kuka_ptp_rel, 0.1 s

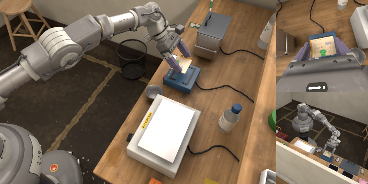R joints -18 72 11 31 -55 67 -95, 783 138 106, 47 -50 -72, -72 -69 0, 82. Torso joints 45. Camera 450 -373 715, 16 56 -81, 96 -30 -1

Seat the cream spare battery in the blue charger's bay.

PTP_REL {A1 -0.05, A2 0.92, A3 -0.35, A4 -0.22, A5 -0.17, A6 -0.64, A7 0.79}
GRIP(76.0)
